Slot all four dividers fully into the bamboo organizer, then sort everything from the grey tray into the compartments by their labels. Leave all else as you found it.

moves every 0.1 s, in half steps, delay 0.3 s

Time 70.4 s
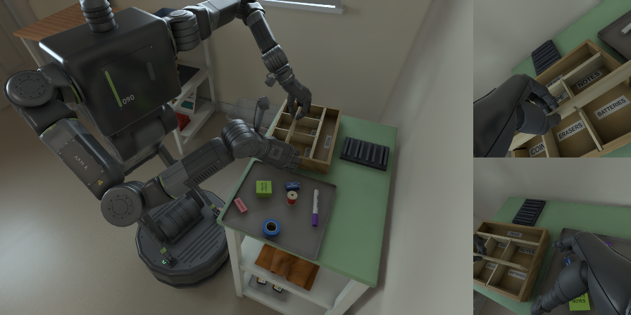C549 R523653389504570571592526469096t515488623i521606624m504606625r487607622l472604602e429639332 L544669445496600495407498538000t515461625i521446624m503446625r490460566l479460559e495596527

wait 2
L500500500
L500504500
L498508500
L500504502
L500502504
L500500502502500500500
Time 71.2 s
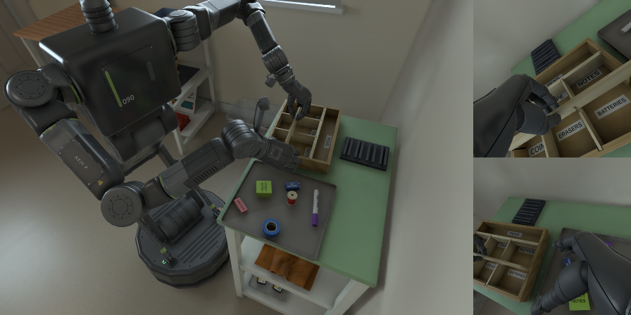C549 R523654389504570571592526469096t515488623i521606624m504606625r487607622l472604602e429639332 L544670446496600495407498538000t515461625i521446624m503446625r490460566l479460559e495596527

L498502500
L500504498504500498500
L498506498504500498500
L498510498
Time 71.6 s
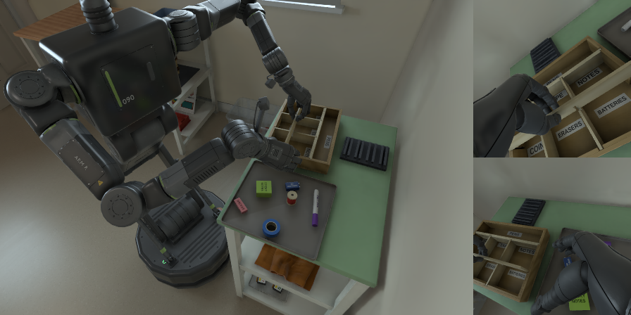C549 R523653389504570571592526469096t515488623i521606624m504606625r487607622l472604602e429639332 L544671446496600496407498538000t515461625i521446624m503446625r490460566l479460559e496596527

L498510498
L498508500
L498502500
hold
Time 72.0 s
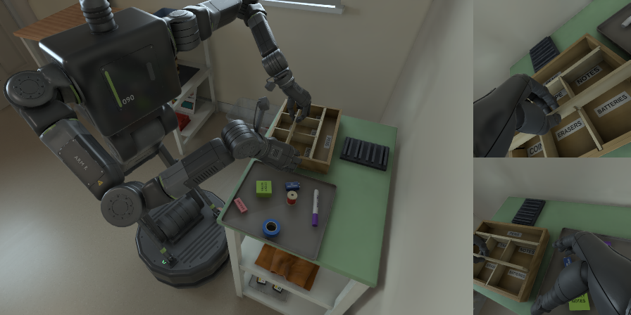C549 R523654389504570571592526469096t515488623i521606624m504606625r487607622l472604602e429639332 L544673446497600498407498538000t515461625i521446624m503446625r490460566l479460559e497596526

hold
L498498498t501485494i501502499m503505497r500500499l500500499
L498500498t504471486i500509496m502512493r500500497l500500498
L498504498500500502500t506460477i498516493m501518489l501500497
L498508498t505462478i497517492m499519488r500500497
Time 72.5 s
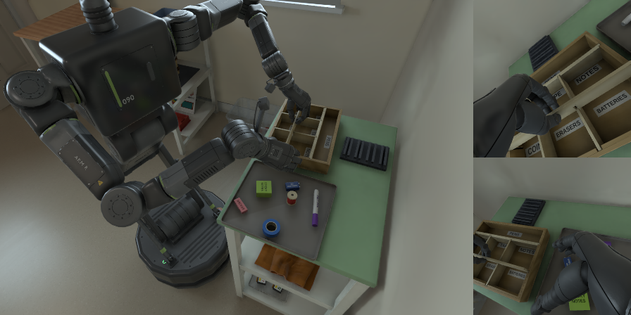C549 R523654389504570571592526469096t515488623i521606624m504606625r487607622l472604602e429639332 L544674446497600498407498538000t515461625i521446624m503446625r490460566l479460559e498596525

L498512498r500500497l501499498
L498518500r500500497l500500498
L498524500i501518492r500500497l500500498
L498528500
